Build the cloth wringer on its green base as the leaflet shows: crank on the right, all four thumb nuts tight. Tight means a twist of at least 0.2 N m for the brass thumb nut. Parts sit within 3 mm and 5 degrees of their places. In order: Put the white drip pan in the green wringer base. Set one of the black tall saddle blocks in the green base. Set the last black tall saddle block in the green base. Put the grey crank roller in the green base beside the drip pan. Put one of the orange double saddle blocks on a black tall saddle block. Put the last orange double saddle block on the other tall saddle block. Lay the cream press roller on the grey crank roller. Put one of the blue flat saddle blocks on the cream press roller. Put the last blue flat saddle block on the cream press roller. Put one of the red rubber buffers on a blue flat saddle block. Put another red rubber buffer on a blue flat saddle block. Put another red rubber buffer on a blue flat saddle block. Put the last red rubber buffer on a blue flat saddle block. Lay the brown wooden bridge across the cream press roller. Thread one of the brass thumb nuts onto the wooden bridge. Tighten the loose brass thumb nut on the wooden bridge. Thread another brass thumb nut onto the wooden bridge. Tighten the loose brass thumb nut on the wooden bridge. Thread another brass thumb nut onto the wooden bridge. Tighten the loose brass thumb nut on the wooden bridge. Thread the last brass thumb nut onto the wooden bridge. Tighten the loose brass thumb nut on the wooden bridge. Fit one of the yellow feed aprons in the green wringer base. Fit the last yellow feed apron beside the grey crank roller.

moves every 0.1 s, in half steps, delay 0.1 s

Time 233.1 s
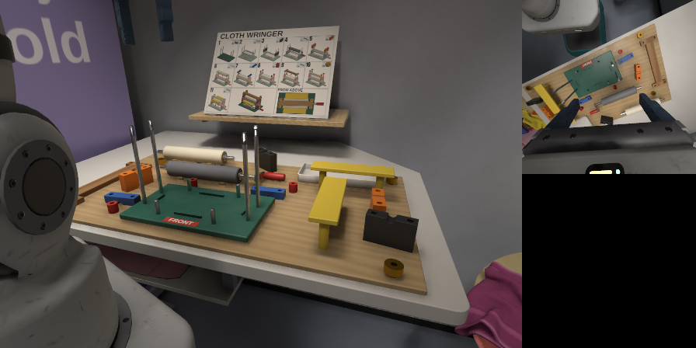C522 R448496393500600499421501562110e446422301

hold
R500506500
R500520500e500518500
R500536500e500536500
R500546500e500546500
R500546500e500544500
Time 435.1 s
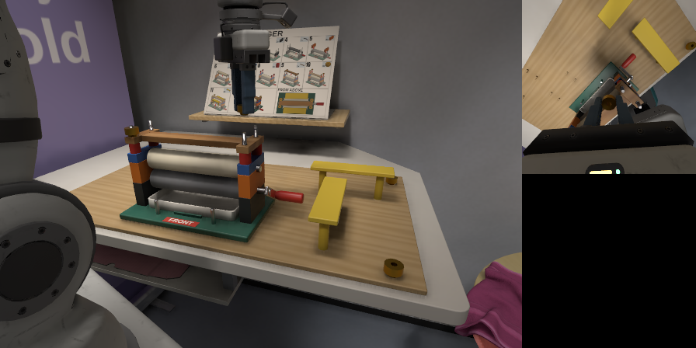C522 R492525383499600501552501415025e452435306

R523488477498474499500
R512492485498484499500
R506498493
hold
hold
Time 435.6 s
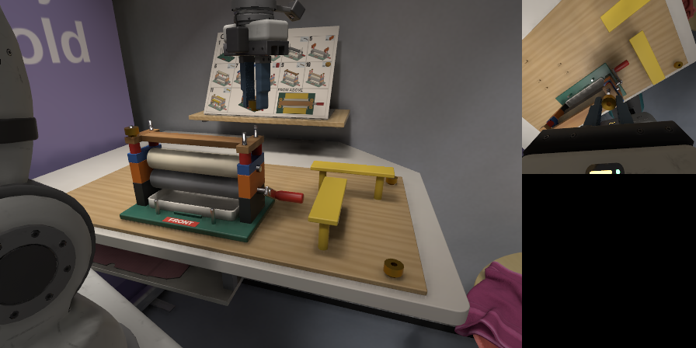C522 R496523378498600499566500425025e451435303

R500498500
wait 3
R500510500501500498500
R498520499
R498524501501500496500
R498524501
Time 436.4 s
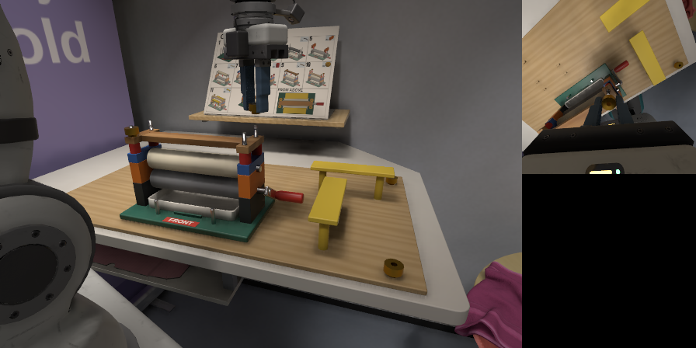C522 R496525378499600499566500425025e451435303

R500522500
R500520500
R500518500
R500520500
R500518500
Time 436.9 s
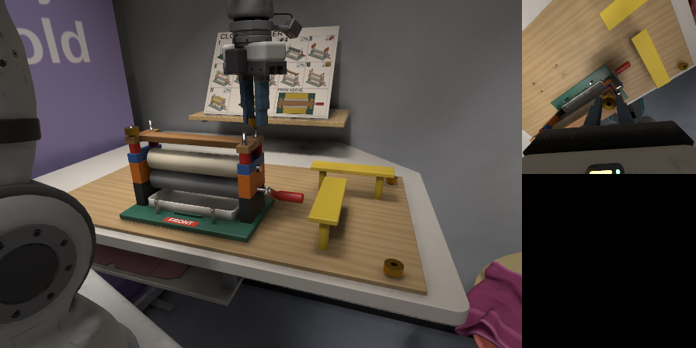C522 R496531378501600500566499425025e452435305

R500514500500508500500
R500508500500548500500
R500504500500594500500
R500502500500618500500
R500502500500622500500
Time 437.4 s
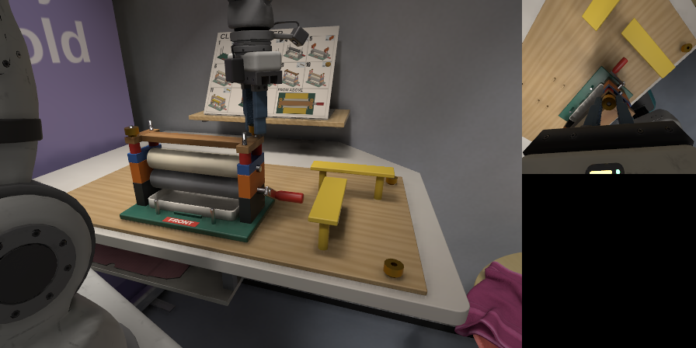C522 R496534378501600499547499412025e453435306

R500502500502622501500
R500502500502624501500
R500502500502624501500
R499502502500622500500
R499502502500622500500
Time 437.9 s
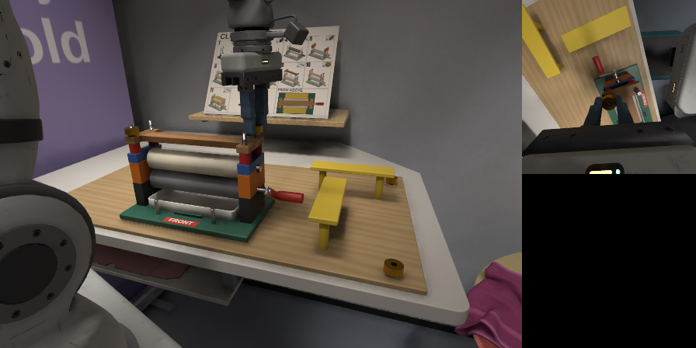C522 R496534379501600499433500425025e453435306

R499502502502624499500
R499502502502624499500
R499502502502622501500
R499502502502622501500
R499502502502622501500
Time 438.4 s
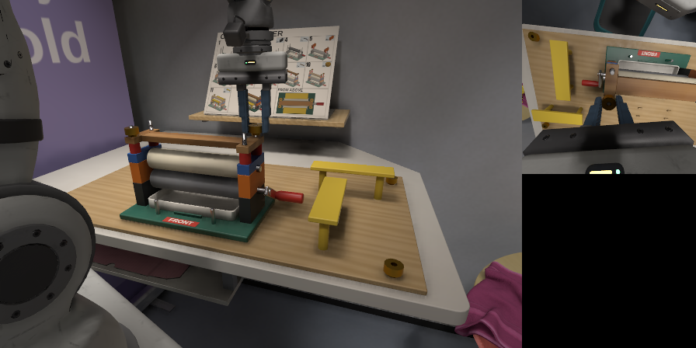C522 R496534379501600499403501526025e453435306

R502502501502624501500
R502502501502624501500
R502502501502622499500
R502502501502622499500
R502502501502624499500
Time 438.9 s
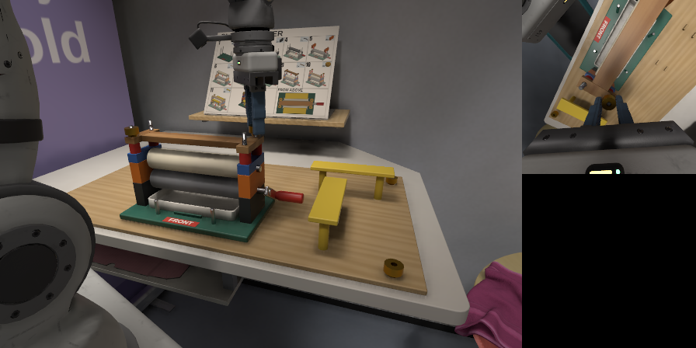C522 R496534379501600499480501598025e453435307

R502502501502624501500
R502502501502622501500
R500502500502622499500
R500502500502622499500
R500502500502624499500
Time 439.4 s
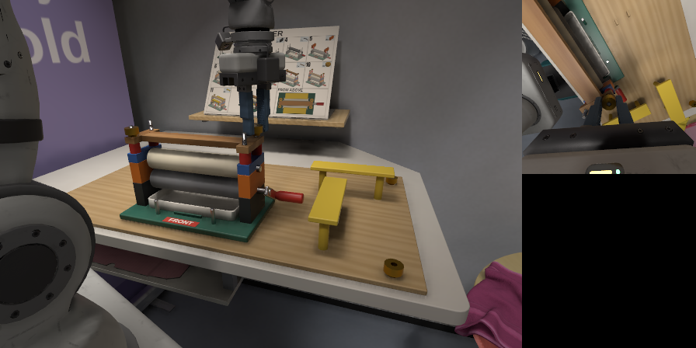C522 R496534378501600499579500561025e453435307

R500502500502624499500
R500502500502614501500
R500502500500574500500
hold
hold
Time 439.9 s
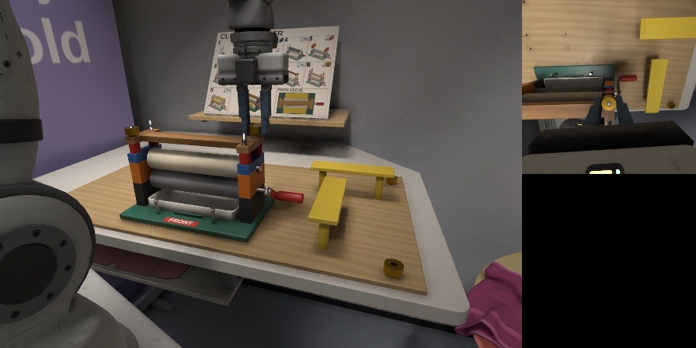C522 R496534378501600499595499469025e453435306

hold
R500502500500498500515
R500500500500488500506
R500500500500448500500
R500500500498404499500
R500500500498382499500
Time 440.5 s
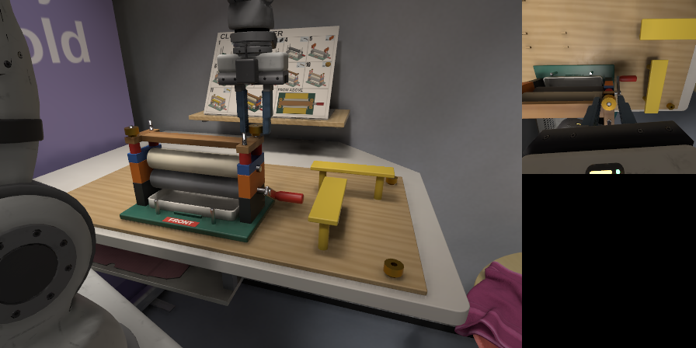C522 R496534378501600499598499482031e453435306

R499500502498378499500
R500500500500378500500
R500500500500378500500
R500498500498378499500
R500498500498376499500
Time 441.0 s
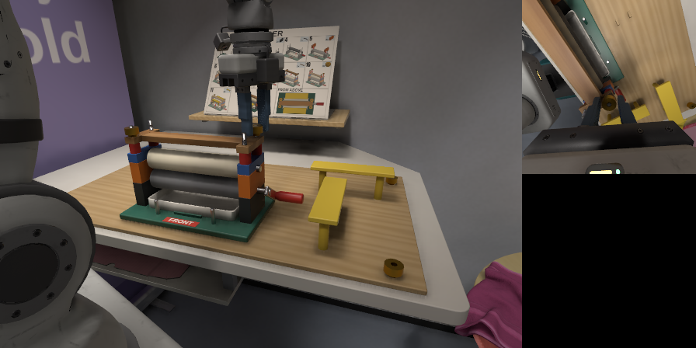C522 R496535379501600499562500579031e453435306

R500500500498376501500
R501500498498378501500
R502500501498378499500
R500500500498378499500
R500500500498378499500
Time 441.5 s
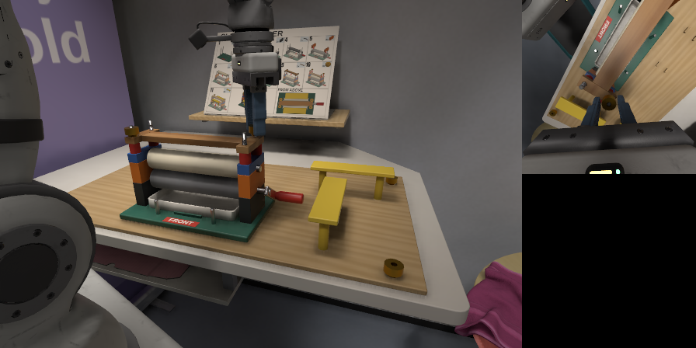C522 R496534379501600499456501590031e453435306

R500500500498378499500
R500500500500378500500
R500500500498378501500
R500500500498378499500
R500500500498378499500
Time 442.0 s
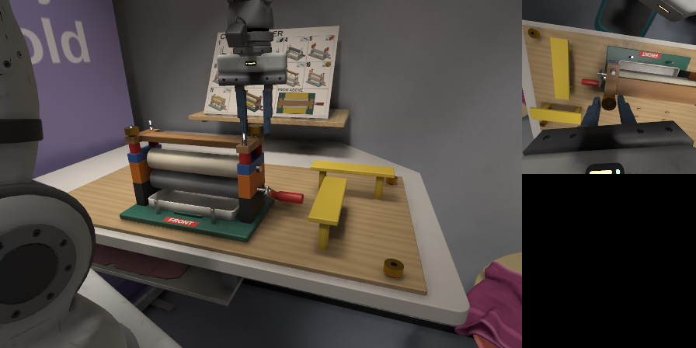C522 R496534379501600499400501501031e453435306

R500498500498378499500
R500500500498378499500
R500500500500378500500
R500500500500378500500
R500500500498378499500
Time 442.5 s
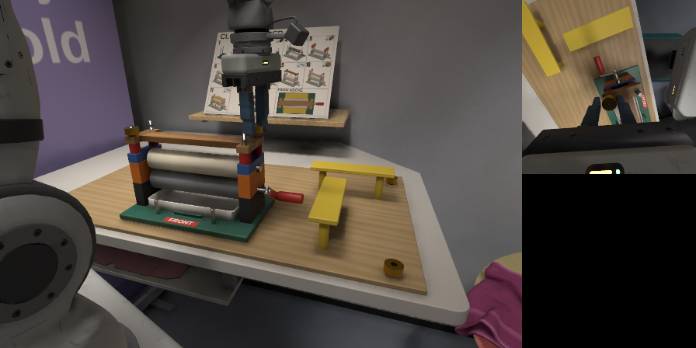C522 R496535379501600499454500411031e453435306

R500500500498384499485
R500498500498422499500
R501498498500474500500
R500500500500540500500
R500500500502592501500
